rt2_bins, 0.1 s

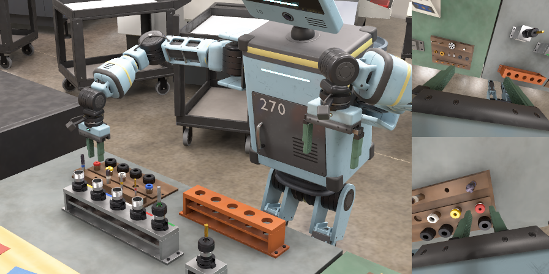R 356 -595 68, 0 0 -100, 0 -100 0, 39. L 457 357 401, 0 0 -100, 0 -100 0, 110. Base. Camera 1644 998 1021, -70 -59 -40, -65 76 0

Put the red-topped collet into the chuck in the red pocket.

0 128 128 124 128 128 129 164 128 128 128 128 128 128 0 128 128 128
